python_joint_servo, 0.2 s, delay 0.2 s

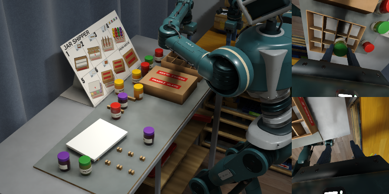R joints 121 66 -122 120 -81 81 35, 383 -290 125, 0 0 -100, 27 -96 0, 60. L joints 93 -4 -88 61 92 -92 -10, 505 -75 138, 0 -1 -100, 96 27 0, 41. Torso joints 357. Base. Camera -685 1323 1120, 59 -57 -58, -70 -72 0
right.servo_j([2.106, 1.149, -2.121, 2.097, -1.418, 1.420, 0.609])
right.gripper.move(0.060)
left.servo_j([1.628, -0.066, -1.540, 1.057, 1.612, -1.614, -0.170])
left.gripper.move(0.041)
torso.move(0.357)
base.move(0.000, 0.000, 0.000)

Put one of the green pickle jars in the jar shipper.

left.servo_j([1.619, -0.064, -1.543, 1.057, 1.605, -1.608, -0.172])
left.gripper.move(0.036)
